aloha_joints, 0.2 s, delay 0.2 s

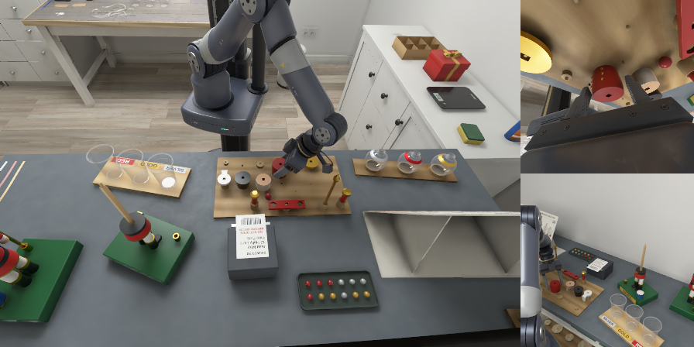R joints -58 52 75 -12 79 -21, 327 336 45, -5 -47 -88, 99 -11 0, 65. Torso joints 511. Base. Camera 839 378 667, -59 -13 -79, -25 97 3
[-1.007, 0.902, 1.304, -0.216, 1.387, -0.364, 0.59, 0.511, 0.000, 0.000, 0.000]

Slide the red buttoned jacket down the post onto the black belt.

[-1.006, 0.898, 1.308, -0.217, 1.382, -0.363, 0.14, 0.511, 0.000, 0.000, 0.000]
